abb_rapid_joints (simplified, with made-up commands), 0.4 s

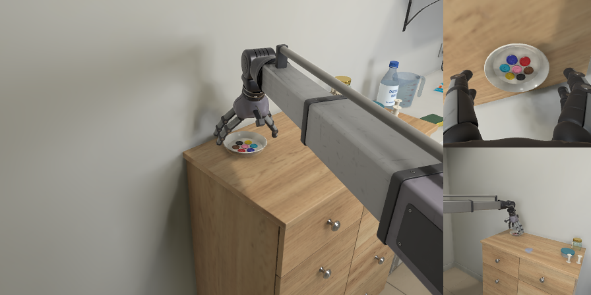R joints 52 205 196 1 -71 -90, 645 -753 917, 21 -24 -95, 78 62 1, 126, tips 18 -82 142, 18 84 141, -18 83 142, -18 -84 141. Torso joints 821. Camera 333 133 1424, 35 -79 -51, -92 -39 -2
MoveAbsJ [51.9,205.2,195.7,0.8,-71.4,-90.3], v10, fine, tool0;
g_MoveTo 126.1;
Set_thumb [18.4,-81.8,142.2];
Set_index [18.4,84.0,140.6];
Set_middle [-18.4,82.7,141.7];
Set_ring [-18.4,-84.0,140.6];
Set_torso [820.6];

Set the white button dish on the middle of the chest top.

MoveAbsJ [52.0,209.2,199.8,0.7,-71.9,-90.6], v50, fine, tool0;
Set_thumb [18.4,-78.4,143.2];
Set_index [18.4,74.8,144.8];
Set_middle [-18.4,73.1,145.8];
Set_ring [-18.4,-74.8,144.8];
Set_torso [819.0];
